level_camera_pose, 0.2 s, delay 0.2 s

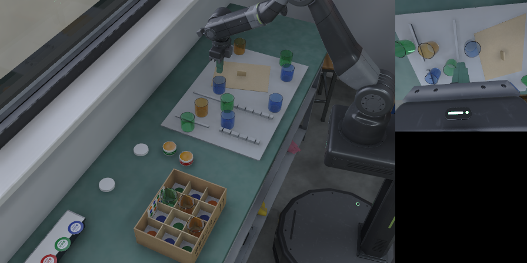R 74 1086 1380, 0 100 0, 43 0 90, 0. Base. Camera 2066, -1 72 69, 100 1 0
R518772595500600500543500590000 B500500500

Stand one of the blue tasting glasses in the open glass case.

R521780607500600500543500590017
